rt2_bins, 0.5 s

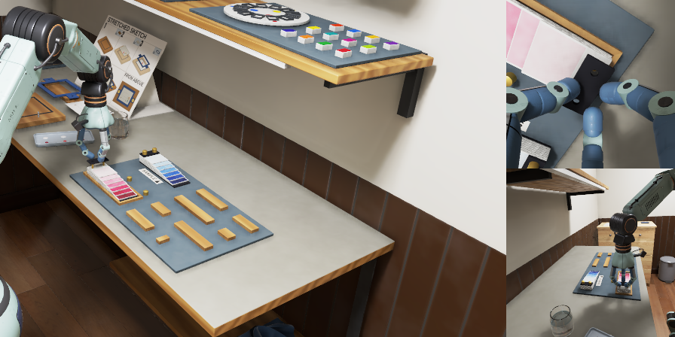R 393 382 65, -1 -8 -100, -11 99 -8, 19, tips 0 -19 146, 12 10 145, -14 11 144. Base. Camera -144 -1111 833, 53 72 -44, 83 -54 10

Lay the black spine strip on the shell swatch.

0 128 128 124 128 128 128 246 128 128 128 128 128 128 128 128 128 128 128 128
